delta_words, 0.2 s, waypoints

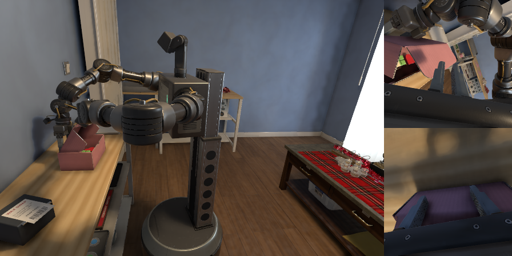R -605 500 943, 3 99 -16, -14 17 98, 80. L -439 295 881, -43 30 85, 48 -72 50, 14. Base. Camera 569, 2 36 93, 100 -5 0

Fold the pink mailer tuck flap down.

R away 1 tipaway 0 L left 2 down 8 away 23 tipnear 8 ccw 1 tipleft 7 B500500500
